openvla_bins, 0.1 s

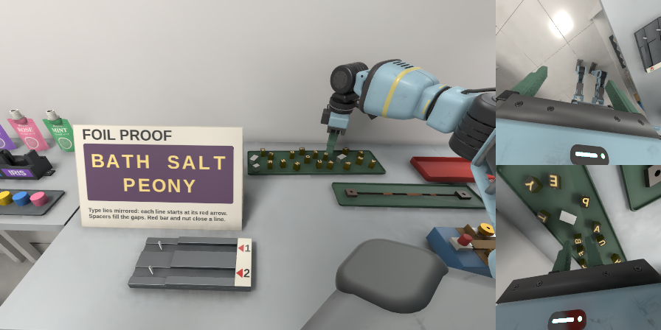R 257 -59 710, -1 79 62, -33 58 -75, 26. L -316 133 58, 0 79 61, 76 -39 51, 110. Base. Head -40 38. Camera 1247, 0 -79 -61

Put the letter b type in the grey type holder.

128 128 128 128 128 128 61 128 128 128 128 128 128 255 128 128 128 128 128
